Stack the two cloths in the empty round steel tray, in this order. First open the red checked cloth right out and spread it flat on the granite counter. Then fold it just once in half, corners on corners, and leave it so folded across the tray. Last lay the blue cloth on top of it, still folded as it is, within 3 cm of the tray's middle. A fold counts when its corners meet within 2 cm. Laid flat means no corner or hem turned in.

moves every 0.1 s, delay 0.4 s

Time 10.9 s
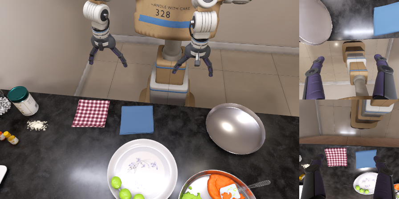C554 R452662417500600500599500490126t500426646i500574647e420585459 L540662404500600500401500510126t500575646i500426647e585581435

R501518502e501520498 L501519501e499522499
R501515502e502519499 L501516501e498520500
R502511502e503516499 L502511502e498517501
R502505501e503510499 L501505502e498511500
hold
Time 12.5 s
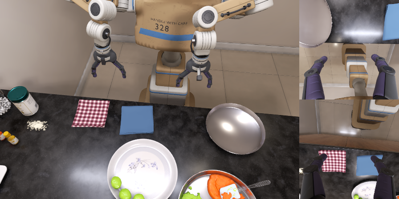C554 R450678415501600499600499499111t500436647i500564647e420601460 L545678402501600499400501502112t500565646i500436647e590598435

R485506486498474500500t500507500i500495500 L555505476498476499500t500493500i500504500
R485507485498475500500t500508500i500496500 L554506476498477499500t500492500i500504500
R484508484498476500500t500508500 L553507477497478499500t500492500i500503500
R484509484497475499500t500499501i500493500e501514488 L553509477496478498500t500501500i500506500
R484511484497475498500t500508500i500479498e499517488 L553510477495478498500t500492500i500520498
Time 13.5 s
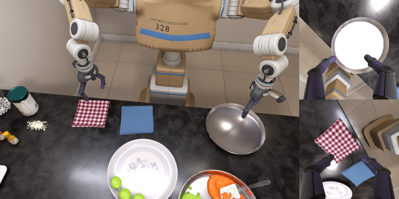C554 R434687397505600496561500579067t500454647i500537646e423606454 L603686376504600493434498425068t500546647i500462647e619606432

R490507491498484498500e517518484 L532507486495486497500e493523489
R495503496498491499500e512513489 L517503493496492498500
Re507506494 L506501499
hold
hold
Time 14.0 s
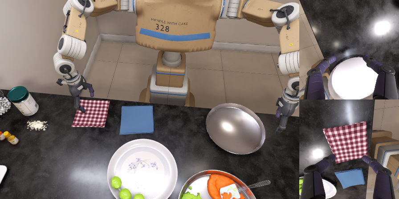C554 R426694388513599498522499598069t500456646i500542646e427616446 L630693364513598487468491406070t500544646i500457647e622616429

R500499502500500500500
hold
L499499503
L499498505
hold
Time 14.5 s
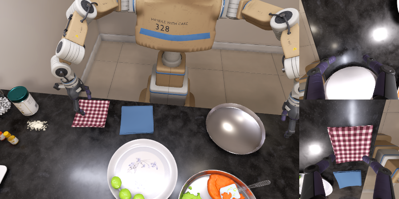C554 R425695387514599498514500599070t500456646i500543646e429619444 L635694361515598484475489404070t500544646i500457647e622619427

hold
L499499502
R500500503
R500503503500500501500
R501511504500499503500
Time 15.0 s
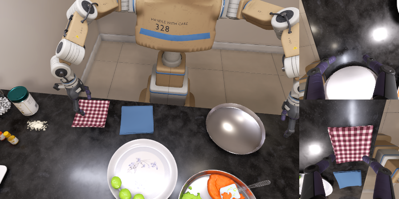C554 R425695387514599498514500599070t500456646i500543646e430619444 L635694362516598484475488404070t500544646i500457647e623619428

R502520505501498506500
R502529506501498508500
R502532506501498509500
R501529505500499507500
R501522503500499504500
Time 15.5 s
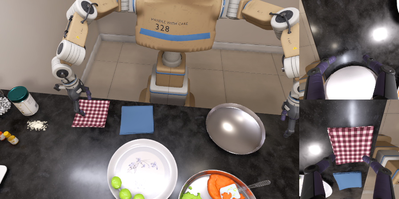C554 R425697387512599498513500599070t500456646i500543646e429620444 L635694362516598484475489404070t500544646i500457647e622619428

R500515503e503515495
R500510503e504515495
hold
Ri500500502
hold
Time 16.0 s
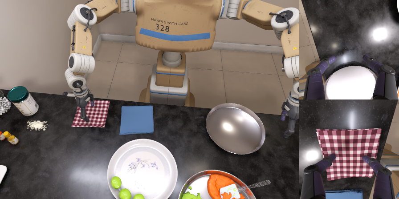C554 R425712388500600500510500599070t500457646i500543646e429625442 L635694362516598484475489404070t500544646i500457647e622619428

hold
R500505503
R500501503i500499503
R500500503
hold
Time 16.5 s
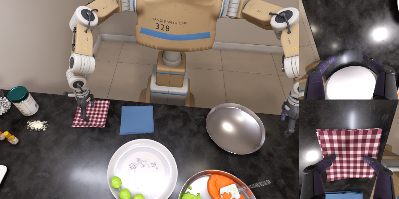C554 R425712388499600499510501599070t500456646i500544645e429627442 L635694362515598484475489404070t500544646i500457647e622619427

hold
Rt500501500
R498501502
R492501503i500501500
R484501504
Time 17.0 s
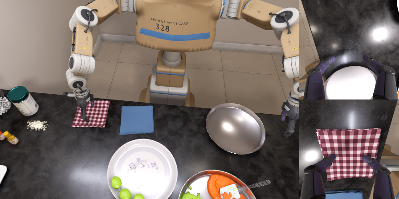C554 R425712388499600500510500599070t500456646i500542647e429627442 L635694362516598484475489404070t500544646i500457647e622619427

R475501504499500499500i500501500
R470500505i500501500
R468500506499500502500
R469500505500499504500
R473500505500499505500
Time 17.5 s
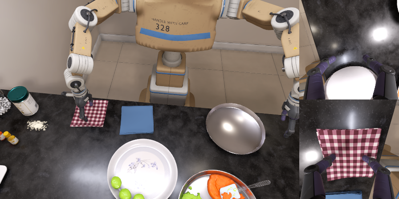C554 R423712389499600501510500599069t500457646i500543647e428627442 L635694362515598484475489404070t500544646i500457647e622619428

R481499504500499505500i500500499e505510495
R489493503
R500486502499499500500
R518476500499499497500
R536471498499499495500
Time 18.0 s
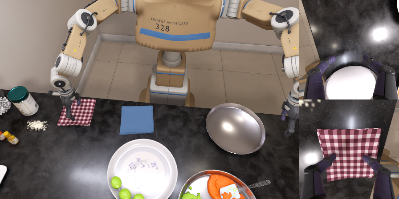C554 R407712390496600501509499600070t500457646i500543647e427630442 L635694362516598484475488404070t500544646i500457647e622619428

R552474496499498493500
R560481495500498493500
R563488495500498494500
R564493494500497495500
R565496494500497497500
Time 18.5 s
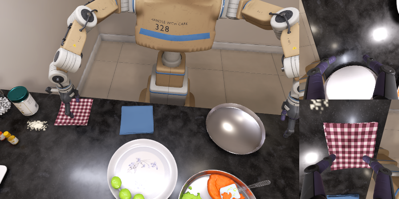C554 R412703389498600500508501600070t500457646i500543646e429625442 L635694362516598484475489404070t500544646i500457647e622619428

R565498494500497498500e538499489
R564500494500497499500
R563500494500496499500
R554500495500497499500
R541499496500498499500
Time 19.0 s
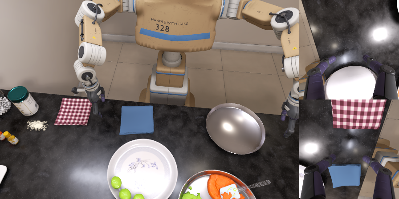C554 R446697384506600499503500600070t500457646i500543646e439620440 L635694362516598484475489404070t500544646i500457647e622619428

R522499499
R506499502499499499500
hold
hold
hold
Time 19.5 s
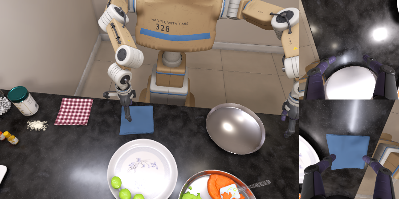C554 R476697381507600501497500600070t500457646i500543646e463622437 L635694362515598484475489404070t500544646i500457647e622619428

R500499504
R500505504500500501500 L498502503
R499515504500500503500 L495507503501499501500
R499525503500500504500 L493512503502499501500
R499530503500500504500 L492517503502499502500
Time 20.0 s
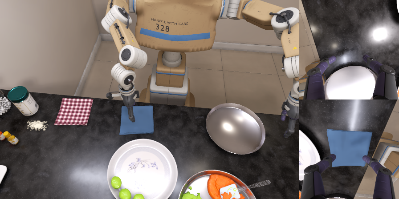C554 R478697380508600500496500600070t500457646i500543646e464623437 L635694362516598484475489404070t500544646i500457647e622619428

R499527503499500503500 L491520504502499502500
R499517503 L490520504502498502500
R499508504 L490518503501498502500
R499502504500500500500 L492515503501499502500
R495500504t500499500i500499501 L493509504
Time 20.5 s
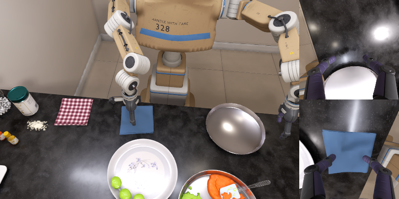C554 R478707380503600501497499600070t500457646i500543646e466628436 L633700362514598487476490403070t500544646i500457647e621622426

R488500505500501500500 L490503504
R479500507500502501500 L485499505
R472500507500503501500 L481498506
R469500507500503501500 L479498508
R468500508500503501500 L477498508
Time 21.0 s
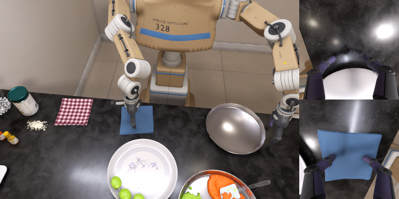C554 R478712380502600500496500600070t500457646i500543646e465631435 L629709362511599490479492403070t500544646i500457647e619628424

R469500508 L473498508
R469500508500502500500 L469498508501500501500
R468500508500503500500i500501500 L466498509501500502500t500499501
R467500508 L466499509501499502500
R471500507500502501500 L467499509501499502500
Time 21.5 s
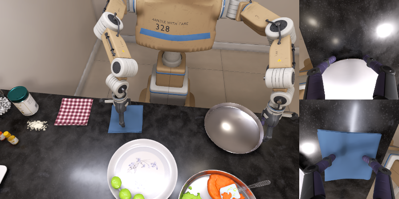C554 R464712382500600500501500600070t500456646i500542647e453628435 L619709364511599490479492403070t500544646i500457647e618626424

R476500506500502501500t500501500 L466499509501500503500
R483498505 L467498509502500503500
R492494504 L467498508502500503500
R498490503 L467499508501500504500t500500499
R500486503 L467499509501499504500
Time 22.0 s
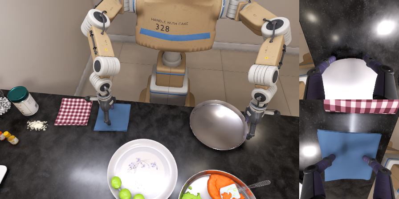C554 R449712384500600500505500600070t500456646i500543646e442627438 L602709367509599491480493402070t500543647i500457647e613626423

R501485503 L468498509502499504500
R500487503 L467498509502500504500
R500491503 L467499508502500504500i500501500e479498500
L468499508501499504500e478499500
L467498509501499504500
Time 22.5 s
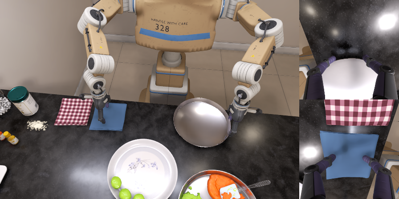C554 R444708385500600500506500600070t500457646i500543647e439625439 L584709370503600493481494402070t500543646i500457647e606626422

L467499509502500504500
L468499508502500504500
L468498508501500504500
L468499509501499504500
L469499509501499504500
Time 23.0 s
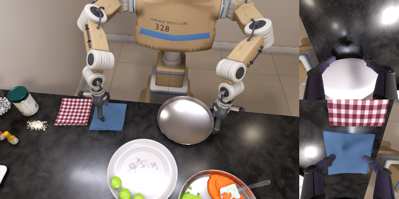C554 R444705385500600500506500600070t500457646i500543647e440623439 L566709373496600496482495402070t500544646i500457647e597626421

L468499509502500504500t500500501
L468499509502500503500
L471498508501500503500
L476498507
L485499505500499502500
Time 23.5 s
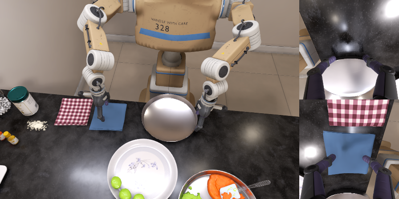C554 R444705385500600500506500600070t500457646i500543647e440623439 L548709376489599499483497401070t500544646i500457647e586628422

L494499504
L501499503500500501500
Li500499500
Li500499500
Li500499500
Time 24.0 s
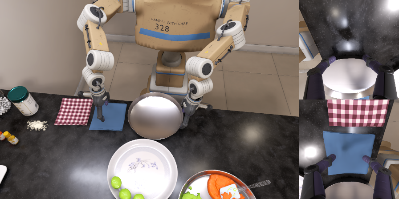C554 R444705385500600500506500600070t500457646i500543647e440623439 L533709379485599501483499401070t500544647i500457647e574630425

Li500501500
R502498504 L504499503i500501500
R502497505 L505499503
hold
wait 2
R492496502498500502500t500509500i500491500 L506492503t500491500i500509500
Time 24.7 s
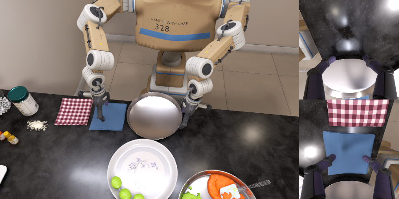C554 R444705385500600500506500600070t500457646i500543647e439623439 L533709379484599501483499401070t500544647i500457647e574630425

R481492501497499504500t500512500i500488500 L510484503t500489500i500512500
R472488501496498506500t500512500i500488500 L515477502t500488500i500512500
R466485500495497508500t500512500i500488500 L520474500t500496499i500506499e515481500
R463486500494497509500t500512500i500488500 L530474500500498504500t500487496i500519495
R462488500494497509500t500501500i500495500 L540477499501496509500t500494499i500506499
